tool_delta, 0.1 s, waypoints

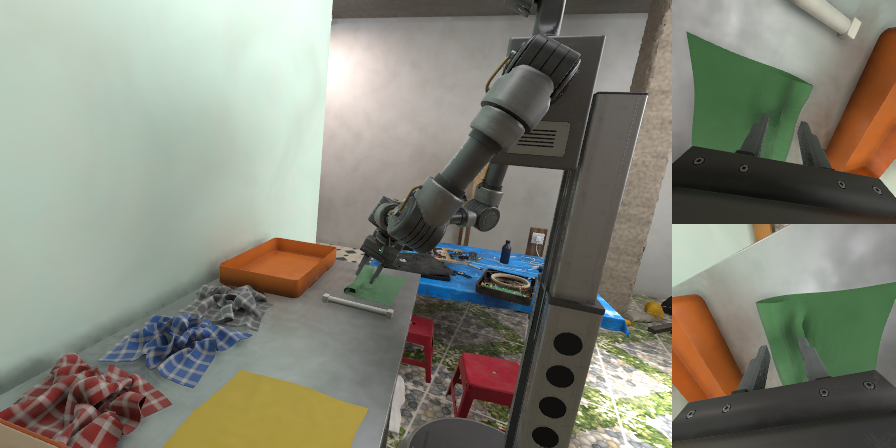R 168 402 1212, -36 93 11, 88 38 -29, 41. L 127 401 1091, -36 92 12, -88 -38 29, 41. Base. Camera 452, 2 21 98, 100 -8 0

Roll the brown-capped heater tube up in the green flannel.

R500499500497500500505 L500501499504500500505 B500500500
